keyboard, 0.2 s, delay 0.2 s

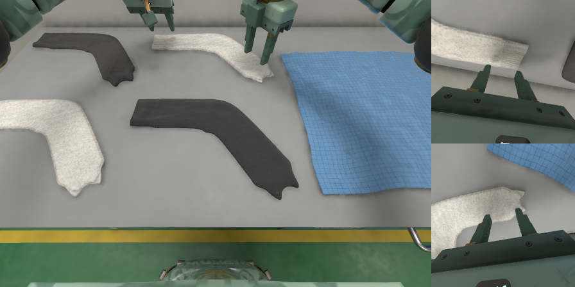R 105 276 427, -2 100 -1, 60 1 -80, 50. L -159 276 559, 0 88 47, -100 0 1, 50. Base. Head 0 60. Camera 472, 0 87 50, 100 0 0

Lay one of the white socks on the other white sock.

R> f10 L> d1 f10 w2
